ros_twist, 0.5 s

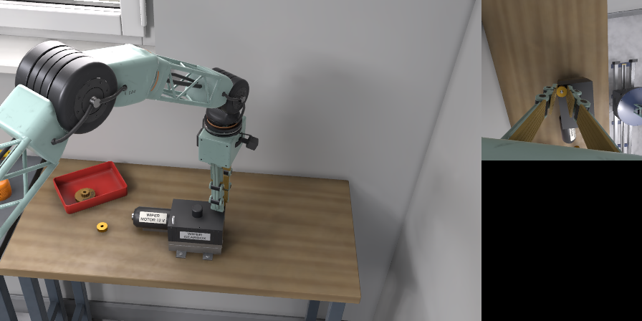R 847 -534 123, 0 0 -100, -97 26 0, 26. Camera -290 -601 1237, 76 1 -65, 6 -100 5

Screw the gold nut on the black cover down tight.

twist: {linear: {x: 0.000, y: 0.000, z: 0.000}, angular: {x: 0.00, y: 0.00, z: -1.52}}
gripper: {position: 0.000}
